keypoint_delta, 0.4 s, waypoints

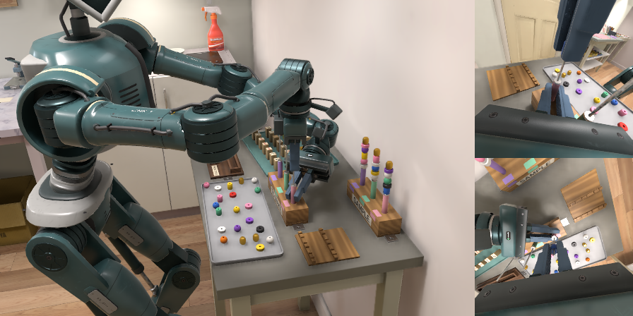R 99 528 959, -1 100 0, -9 0 -100, 13. L 97 612 960, -47 34 -81, -86 0 50, 11. Base. Camera 1478, -3 47 88, 100 6 0

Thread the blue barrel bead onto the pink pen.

R499540500501499495502499505 L500500500510500495491500506 B500500500
